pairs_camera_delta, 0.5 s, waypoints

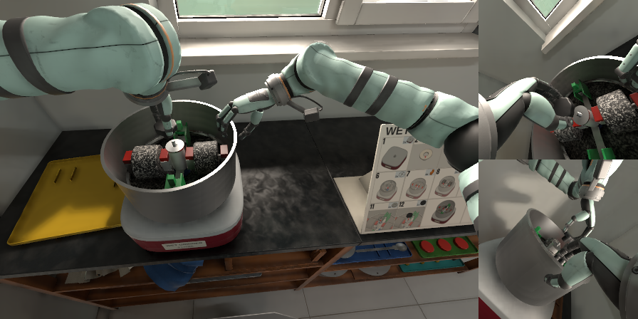R -12 -57 462, -38 66 65, -90 -12 -41, 28, tips 13 19 104, 18 60 105, 3 60 105. L -146 -70 412, -2 66 75, 47 67 -58, 36, tips 13 -15 104, 18 -64 105, 3 -65 105. Base. Camera 563, 1 -66 -75

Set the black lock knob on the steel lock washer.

R: position x=-1 y=+0 z=+0 rotation rx=+0.0 ry=+0.1 rz=+0.0 thumb thumb_x=+0 thumb_y=+0 thumb_z=+0 index index_x=+0 index_y=-1 index_z=+0 middle middle_x=+0 middle_y=+0 middle_z=+0 | L: position x=+4 y=+2 z=+0 rotation rx=-0.1 ry=+0.1 rz=-0.4 grip=-15 thumb thumb_x=+1 thumb_y=-12 thumb_z=-2 index index_x=+0 index_y=+8 index_z=-1 middle middle_x=+0 middle_y=+4 middle_z=-1 | base forward=+0 left=+0 turn_left=+0.0
